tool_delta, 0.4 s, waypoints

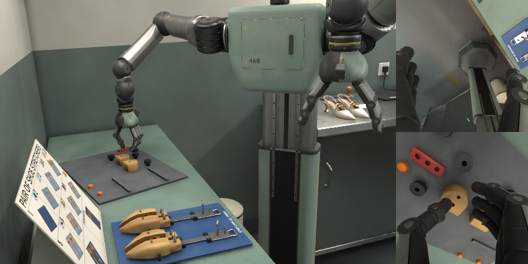R -309 496 1512, -4 100 1, 96 4 -27, 28, tips 0 -24 144, 23 22 146, 0 22 146, -23 22 147. L 287 222 781, 0 100 0, -89 0 45, 126, tips 0 76 145, 23 -74 147, 0 -74 147, -23 -74 147. Base. Camera 1429, -1 29 96, 100 4 0

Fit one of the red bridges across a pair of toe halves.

R635412527498502557501t500500500i500501500m500500500r500500500 L500500500500500500500 B500500500
